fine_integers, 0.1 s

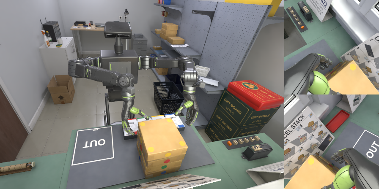R 632 31 1105, 33 65 -69, 28 -76 -59, 84, tips 16 -1 125, 21 97 126, 4 100 125, -12 99 122, -27 97 106. L 631 266 1104, 33 -64 -69, -27 -76 58, 82, tips 15 1 125, 21 -96 126, 4 -96 126, -12 -96 122, -27 -96 107. Base. Camera 1087 -100 1612, -79 23 -57, 24 97 6
63188,3139,110547,-23831,-2013,-5411,8388,1561,-61,12517,2060,9668,12596,388,9987,12535,-1241,9887,12168,-2740,9714,10605,63051,26607,110407,23916,-1946,5358,8223,1527,137,12475,2106,-9591,12570,393,-9582,12568,-1217,-9583,12182,-2746,-9617,10650,0,0,0

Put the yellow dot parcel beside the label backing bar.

63374,4996,109784,-23816,-2004,-5445,8143,1458,-118,12465,2062,9554,12514,388,9493,12535,-1242,9559,12167,-2730,9578,10672,63290,24957,109568,23906,-1957,5365,7316,1517,-372,12527,2107,-9321,12621,393,-9331,12567,-1216,-9577,12184,-2741,-9615,10674,-2,9,1
